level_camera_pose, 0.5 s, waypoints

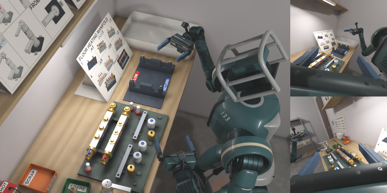R 158 1109 1293, -69 6 -72, -72 3 69, 110. L 147 1099 786, -19 7 98, 98 12 18, 110. Base. Camera 2241, 3 74 67, 100 -4 0
R540777573431506428428503569110 L537775447481507598598512518110 B500500500

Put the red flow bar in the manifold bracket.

R511772536468503405406507532110
